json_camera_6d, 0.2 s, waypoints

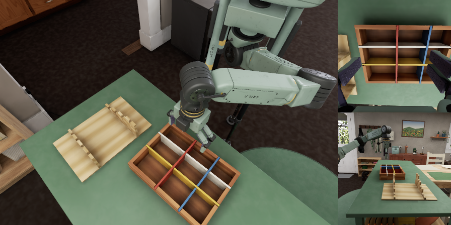R 59 70 652, 0 54 84, 76 54 -35, 120. Camera 1620, 1 -55 -84
{"arm": {"position": [0.059, 0.070, 0.652], "rotation": [0.647, -0.639, 0.416, 0.763, 0.543, -0.351], "gripper": 0.120}}

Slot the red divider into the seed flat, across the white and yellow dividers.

{"done": true}
